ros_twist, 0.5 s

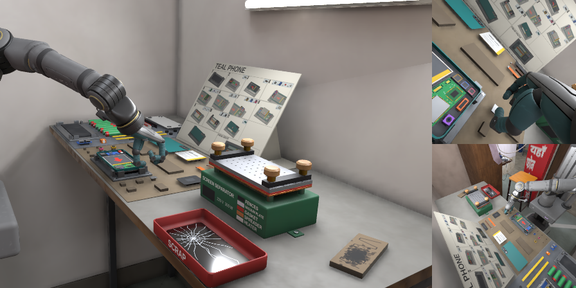R 476 -88 34, 0 0 -100, 100 -1 0, 10, tips 14 23 90, 14 55 91, 5 37 62. Base. Camera 98 -946 353, 53 80 -26, 84 -54 4

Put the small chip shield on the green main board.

twist: {linear: {x: 0.005, y: -0.006, z: -0.021}, angular: {x: 0.00, y: 0.00, z: 0.00}}
gripper: {position: 0.010}
thumb: {thumb_x: 0.000, thumb_y: 0.000, thumb_z: 0.000}
index: {index_x: 0.000, index_y: 0.003, index_z: 0.001}
middle: {middle_x: 0.000, middle_y: 0.000, middle_z: 0.000}
cmd_vel: {linear: {x: 0.000, y: 0.000}, angular: {z: 0.000}}
